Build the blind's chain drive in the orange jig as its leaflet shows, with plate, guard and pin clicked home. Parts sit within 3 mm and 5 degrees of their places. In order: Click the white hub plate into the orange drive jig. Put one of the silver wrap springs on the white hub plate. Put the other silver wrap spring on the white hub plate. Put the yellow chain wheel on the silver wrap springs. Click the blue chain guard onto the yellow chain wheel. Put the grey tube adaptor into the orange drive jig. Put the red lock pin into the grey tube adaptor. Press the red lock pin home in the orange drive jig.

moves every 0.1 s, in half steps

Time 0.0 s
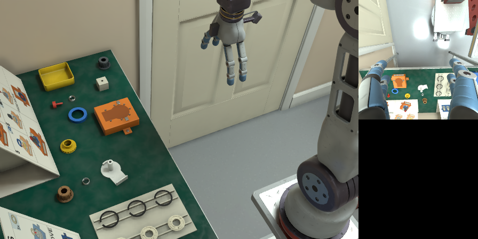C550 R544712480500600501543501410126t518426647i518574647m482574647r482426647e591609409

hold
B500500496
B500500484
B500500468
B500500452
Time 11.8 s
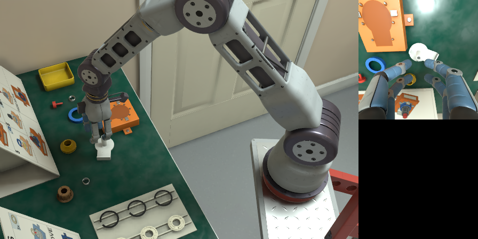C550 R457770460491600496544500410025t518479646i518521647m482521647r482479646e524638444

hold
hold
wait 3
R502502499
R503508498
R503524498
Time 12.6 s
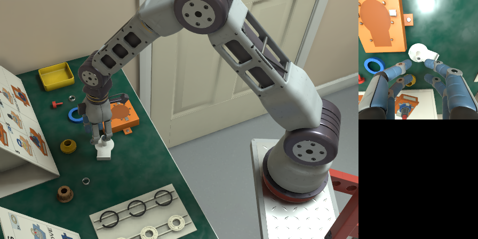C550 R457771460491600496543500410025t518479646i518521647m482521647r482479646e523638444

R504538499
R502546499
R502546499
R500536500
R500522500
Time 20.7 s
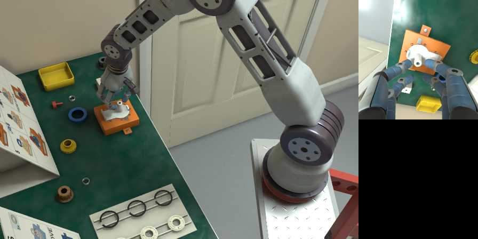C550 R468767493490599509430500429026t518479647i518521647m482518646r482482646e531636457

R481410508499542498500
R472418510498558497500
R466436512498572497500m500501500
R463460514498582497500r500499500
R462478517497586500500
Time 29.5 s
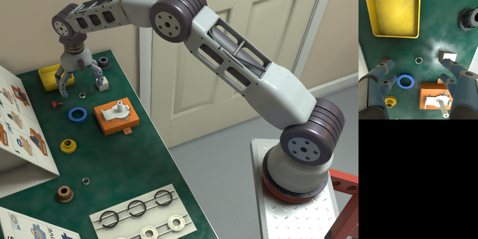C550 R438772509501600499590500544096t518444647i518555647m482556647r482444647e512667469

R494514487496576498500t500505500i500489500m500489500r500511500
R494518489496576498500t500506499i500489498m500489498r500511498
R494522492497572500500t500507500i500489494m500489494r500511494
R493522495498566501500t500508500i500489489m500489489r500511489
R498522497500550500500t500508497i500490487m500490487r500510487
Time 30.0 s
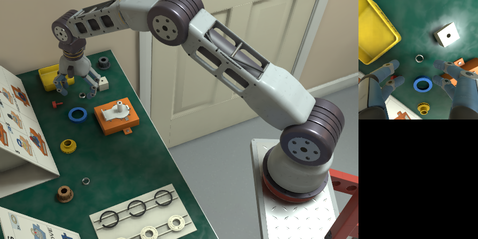C550 R437777507499600496598500482066t518454647i518536638m482536638r482463638e510670470

R499522498500534500500t500508493i500490490m500490490r500510490
R499516498t500508490i500490495m500490495r500510495
R500510500500506500500t500509488i500491498m500491498r500510498
Rt500510490r500506499
Rt500509495r500504500
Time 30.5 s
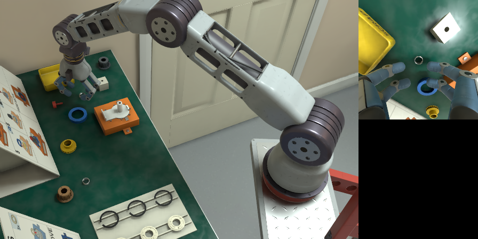C550 R437780507499600496596500471037t518470631i518524631m482524631r482476631e510671470

R500500500t500507499
Rt500505500m500499500r500501500
Rt500496502i500498500m500498500r500502500
Rt500503500i500499500m500499500r500500499
Rr500499500
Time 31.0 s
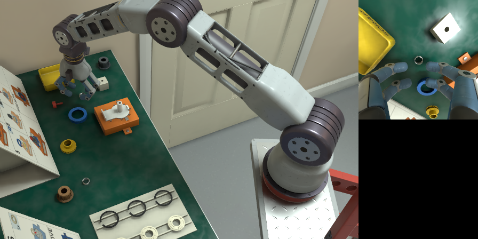C550 R437780507499600496596500471031t518475632i518522631m482522631r482478630e510671470

Rr500499500
hold
R502502499
R500506497
R500516497
R502526499
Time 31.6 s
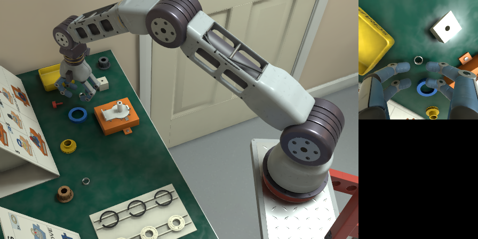C550 R437782506499600496596500471028t518478631i518522631m482522631r482478630e509672470

R502532499
R502534499
R500526500
R500516500
hold
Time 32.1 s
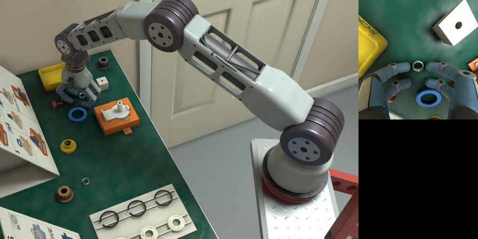C550 R437788506499600496596500471028t518478631i518522630m482522631r482478630e508676471

Rt500499500i500501500
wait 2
Rt500502501i500497501m500497500r500503500
Rt500504501i500496501m500495500r500505500
Rm500495500
Rt500504500i500495500m500495500r500505500
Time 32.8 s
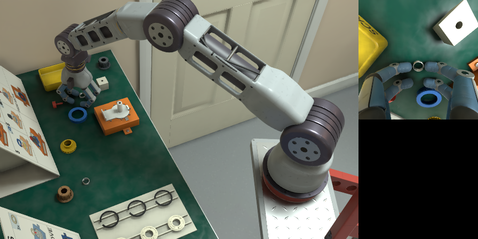C550 R437788506498600496596500471022t518481631i518519630m482517631r482482630e508676471

Ri500495500m500495500r500505500
Rt500503500i500495500m500495500r500505500
R502504499t500498500i500501500m500495500r500505500
Ri500501500m500495500r500505500
Rm500495500r500505500
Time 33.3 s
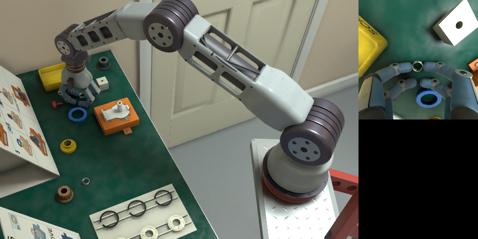C550 R437788506499600496596500471019t518482630i518517630m482510631r482489631e508676471

Rm500495500r500505500
Rm500495500r500505500
Rt500502500i500499500m500499499r500501499
Rt500505500i500495499m500496497r500504497
Rt500507498i500491496m500492494r500508494
R502498499497498500500t500507497i500490495m500491494r500509494
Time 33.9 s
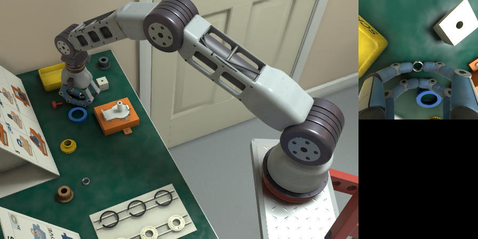C550 R437788506499600496596500472016t518484630i518516630m482506629r482494629e508676471

R503488498t500508497i500489495m500491495r500509495
R509468495500490500500
R517446489500478500500
R529432482500460500500
R546428474500442500500
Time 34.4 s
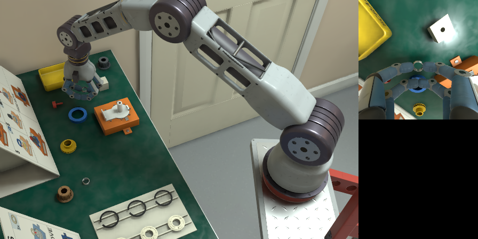C550 R442777503499600495600500493015t518484630i518516630m482505629r482494629e512667469

R559434468500426500500
R566448468499416498500
R569462468499412498500
R568470469499412498500
R567476472499412498500
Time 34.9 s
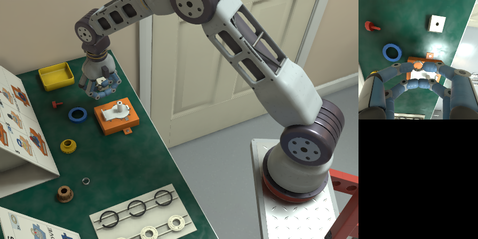C550 R459765495503600497578500563015t518485630i518516630m482505629r482494629e522647462

R566484473499412498500
R564492475499414498500
R558502477500418500500
R548510480500430500500
R534516485499448498500
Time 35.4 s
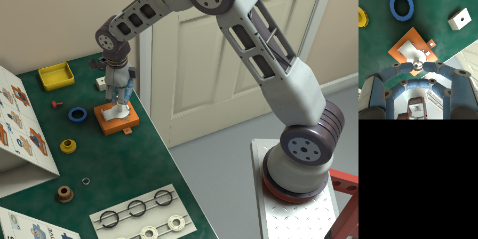C550 R474765490504600500518499598015t518485630i518516630m482505629r482494629e530637458

R521520491499468498500
R510516497499484498500
hold
hold
hold
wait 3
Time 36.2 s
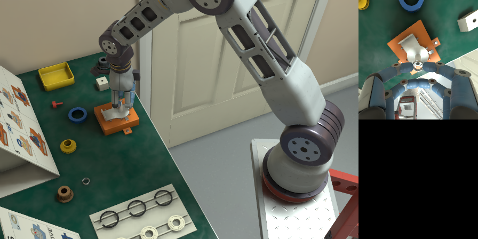C550 R476768489505600500508500600015t518485630i518516630m482505629r482494629e530637458

R500504500
R500506500
R499508498
R499510498
R500516500
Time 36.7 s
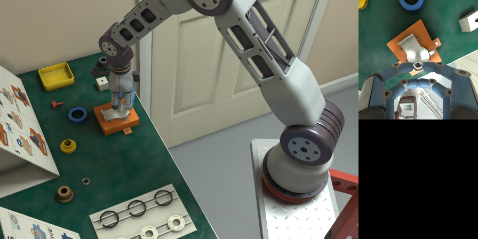C550 R476770489505600500508500600015t518485630i518516630m482505629r482494629e529638459

R501524502
R500530500
R500534500
R500532500
R500530500
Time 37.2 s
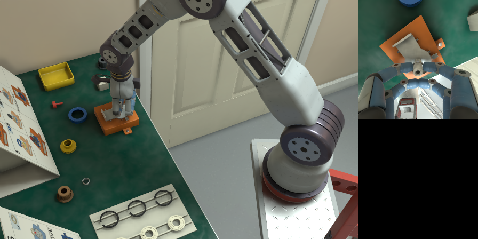C550 R476777489505600500508500600015t518484630i518516630m482505629r482494629e526642461

R500522500
R500514500
hold
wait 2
R500502500500500500500
hold
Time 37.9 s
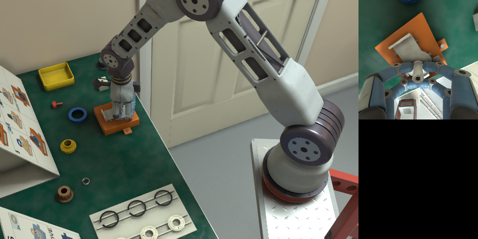C550 R476780489505600500508500600015t518485630i518516630m482505629r482494629e525644461

hold
Rt500503499i500494498m500495498r500505498
R500500500t500500499i500499500m500499500r500501500
Rt500499500i500501500m500501500r500499500
hold
Rt500499500i500501500m500501499r500499499
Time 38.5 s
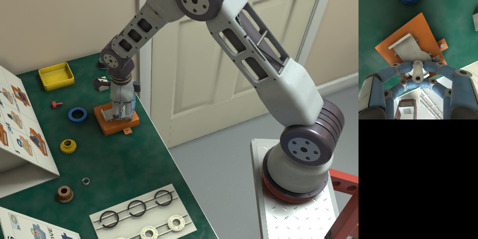C550 R476780489505600500508500600018t518483630i518517630m482507630r482492630e525644461

Ri500501500
R500494500t500495500i500505500m500505500r500495500
R500484500t500491501i500510501m500512501r500488501
R499464498t500493500i500508500m500514501r500487501
R498448494t500498500i500504500
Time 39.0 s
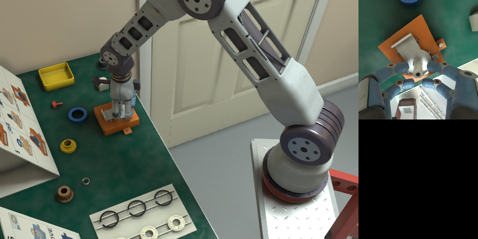C550 R476776489505600500508500600034t518475630i518525631m482517630r482483630e526642460

R493432482t500502500i500499500r500495500
R488422466500498500500
R480426442t500502500i500497500
R472442420500496500500
R464468401500494500500
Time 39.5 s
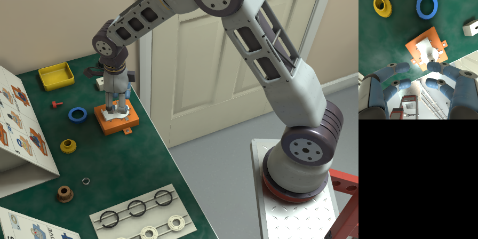C550 R472759477505600500506499600030t518477630i518523630m482522631r482478630e533632450

R461492390499494498500
R460514386499494498500
R462528387500494500500
R461542390498494501500
R463552396498496501500
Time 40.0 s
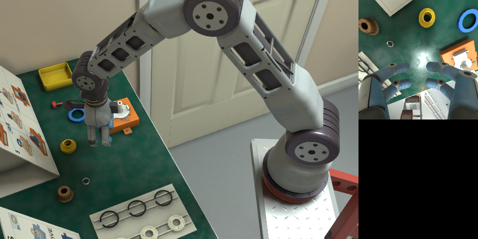C550 R462762448505600501500499600029t518478630i518523630m482522631r482478630e526634436

R468562405498496501500
R474566419500496500500
R480564442
R489552463498498501500
R495532484
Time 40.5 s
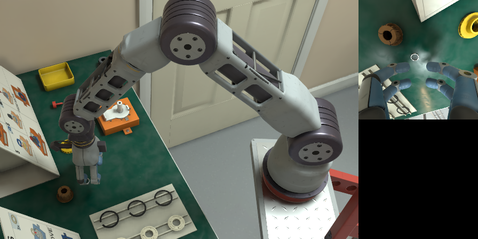C550 R456778430505600501498500600029t518478630i518523630m482522631r482478630e515644427

R498516494
hold
hold
hold
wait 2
R500502500
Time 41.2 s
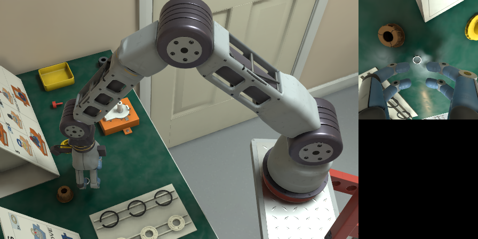C550 R456780429505600500497500600029t518478630i518523630m482522631r482478630e514645426

R500506500
R502516499
R500526497
R500534497
R500534500
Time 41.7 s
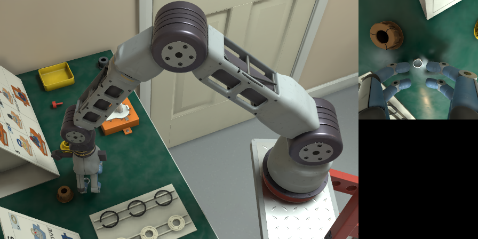C550 R456786428505600500497500600029t518478630i518523630m482522631r482478630e511648426

R500526500
R500514500
R500506500
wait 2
Rt500503500i500497501m500497500r500503500
R502502499t500504500i500496501m500495500r500505500
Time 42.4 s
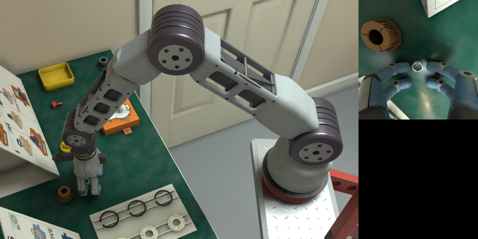C550 R456788429504600500498500600028t518478630i518522630m482522631r482478630e510650426

Rm500495500
Rt500503500i500495500m500495500r500505500
Rt500503500i500495500m500495500r500505500
Rm500495500r500505500
Rt500500501i500499500m500495500r500505500
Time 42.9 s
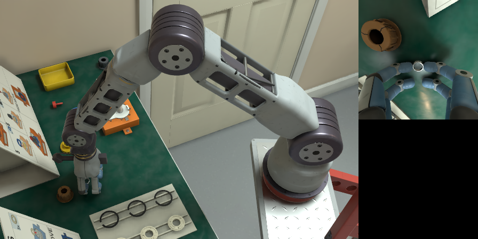C550 R456788428504600500498500600018t518483630i518517630m482514631r482486630e510650426

Rt500498500i500501500m500495500r500505500
Rm500495500r500505500
Rm500495500r500505500
Rm500495500r500505500
Rt500502501i500500501m500499500r500501500
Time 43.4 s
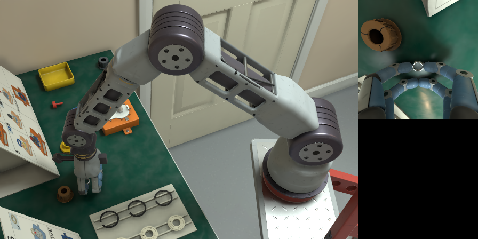C550 R456789428505600500497500600020t518482630i518518630m482507631r482493631e510650426

Rt500505499i500495499m500496497r500504497
R500502500t500508498i500491497m500492495r500508495
Rt500508497i500489495m500490493r500510494
Rm500491494
R501498502t500507497i500489495m500490494
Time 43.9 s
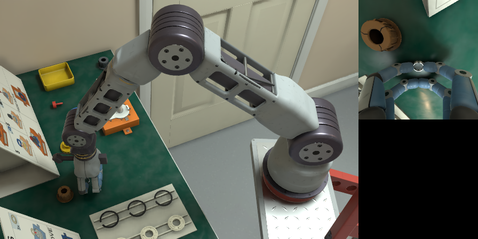C550 R456789428505600500497500600015t518485630i518517630m482506630r482494630e510650426

R502490506
R505476519500498500500r500510495
R511462537500496500500
R519454559500494500500
R527452578500492500500
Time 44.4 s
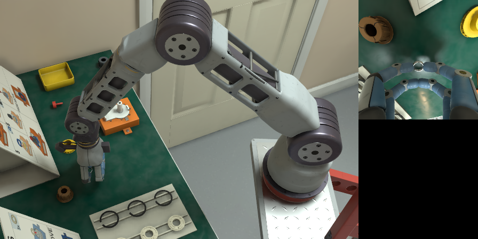C550 R459782436504600500495500600015t518485630i518516630m482506630r482494630e514645430

R529454592500492500500
R532458598502490499500
R533464599502490499500
R533466599500490500500
R533468599499490498500
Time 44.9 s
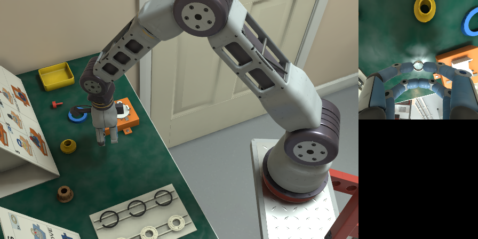C550 R466771461504600501486500599015t518485630i518516630m482506630r482494630e524638443

R532470602500490497500
R531478600502490499500
R530484596500492500500
R526494581500492500500
R520506561
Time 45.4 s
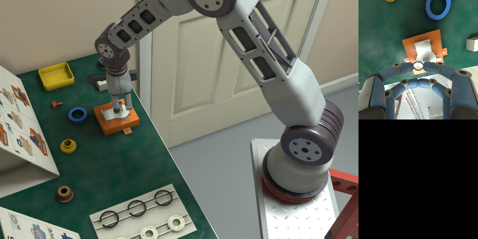C550 R474766486505600500478501598015t518485630i518516630m482506630r482494630e530636456

R512512534502496499500
R505510516
R501506504
R500504500501500502500
hold
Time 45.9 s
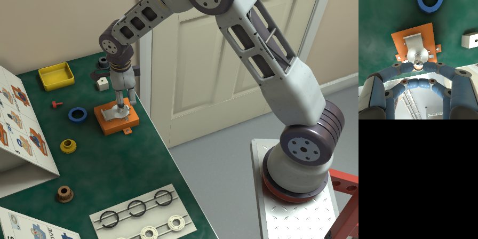C550 R476768491505600501476500597015t518485630i518516630m482506630r482494630e530638459

hold
hold
R500500500
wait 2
R500502500
R500504497
R500508497
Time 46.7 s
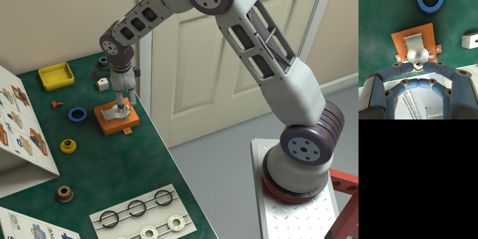C550 R476769490504600501477500597015t518485630i518516630m482506630r482494630e530638459

R500512500
R500520500
R500528500
R500532500
R500532500
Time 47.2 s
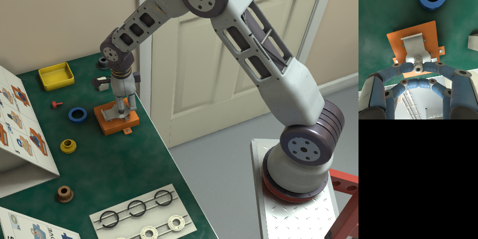C550 R476775490505600501477500597015t518485630i518516630m482506630r482494630e527641460

R500524500
R500516500
hold
hold
hold
R500502500
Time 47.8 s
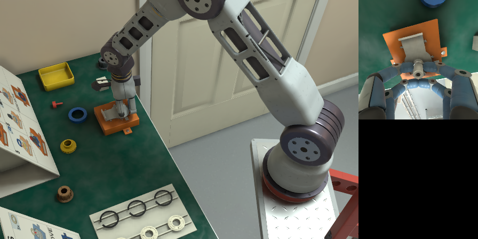C550 R476778490504600501477500597015t518485630i518516630m482506630r482494630e526643461

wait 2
R500500500t500505497i500492497m500492496r500507496
R500498500t500502499i500497499m500497499r500503499
Rt500499500i500500501m500501500r500499500
Ri500501500
hold
Rt500499500i500501499m500501500r500499500
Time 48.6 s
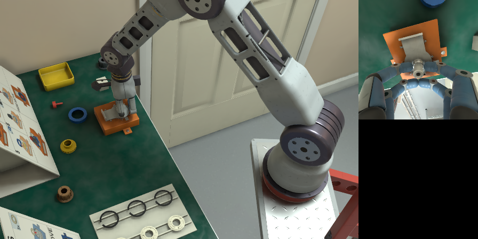C550 R476778490504600501476500597019t518483630i518518630m482507631r482493630e526642461

R500490500t500497500i500503500m500503500r500497500
R500480500t500493501i500507500m500508500r500492500
R500464500t500492500i500508500m500514500r500486500
R500456500t500496500i500505500
R500458500t500501500
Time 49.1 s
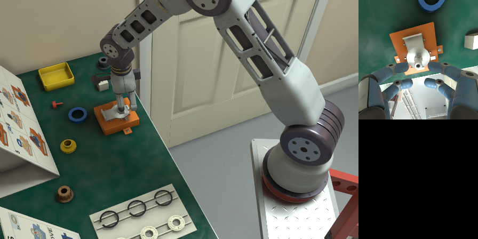C550 R476770490504600501476500597034t518476631i518526630m482521631r482480630e529639459

R500472500t500502500i500499500
R500486500i500498500
Ri500497500r500499500
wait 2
Rt500498502i500501502m500502502r500498502
Rt500488511i500512511m500513511r500487511
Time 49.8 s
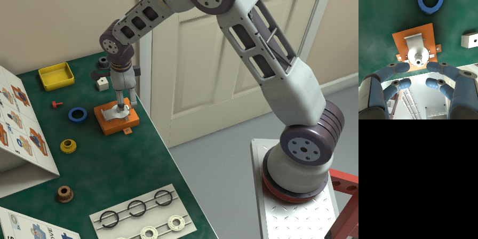C550 R476767490504600501476500597030t518477631i518523631m482523631r482477631e531637458

Rt500474516i500531517m500532517r500469517
Rt500459513i500538513m500539513r500461513
Rt500467505i500532505m500532505r500468505
Rt500477499i500522499m500522499r500478499
hold
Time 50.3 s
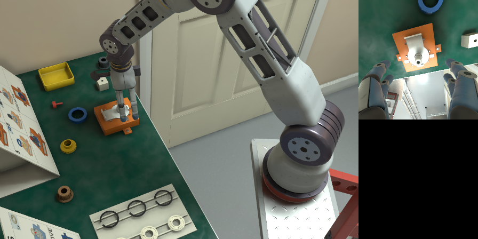C550 R476767490504600501476500597122t518431648i518569647m482569648r482431648e531637458

hold
hold
R495486497t500508500i500496500m500496500r500504500
R484474490t500512500i500492500m500493500r500508500
R466462473t500512500i500490500m500491500r500510500
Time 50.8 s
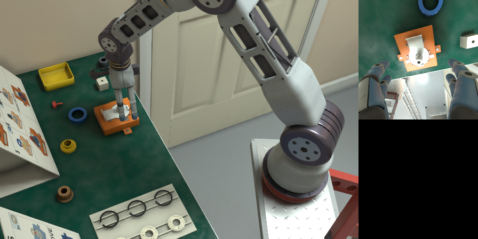C550 R475765489504600501477500597119t518434647i518569647m482570647r482431647e531636457

R448462460t500508500i500490500m500490500r500510500
R428474442t500506500i500490500m500490500r500510500
R414496433t500504500i500490500m500489500r500510500
R409518427t500504500i500489500m500489500r500511500
R410534429t500505500i500489500m500489500r500511500
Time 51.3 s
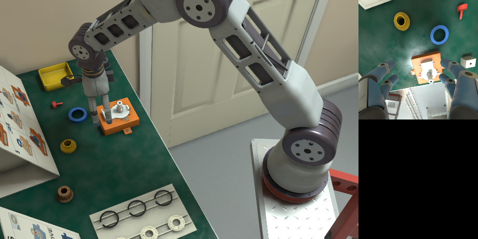C550 R456761474505600501477500597092t518445647i518553647m482553647r482447647e523640449

R415548432t500506500i500489500m500489500r500511500
R427554440t500507500i500489500m500489500r500511500
R445552457t500508500i500488500m500489500r500511500
R465542472t500508500i500488500m500489500r500511500
R482528487t500508500i500488500m500489500r500512500
